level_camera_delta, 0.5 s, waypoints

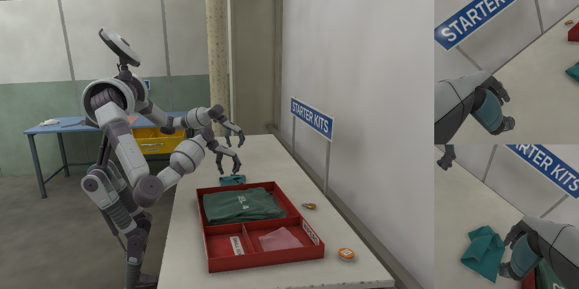R 34 644 1594, 4 100 0, 99 -4 17, 47, tips 21 24 153, 30 92 154, 6 91 154. L 91 609 1963, 1 100 -1, -99 1 12, 40, tips 21 -28 153, 30 -88 155, 6 -88 155. Base. Camera 1539, -1 29 96, 100 4 0

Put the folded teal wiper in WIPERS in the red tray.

R501573498501498500499t501501500i500500500m500500500 L500500500500500500501t500500500i500499500m500500500 B500500500
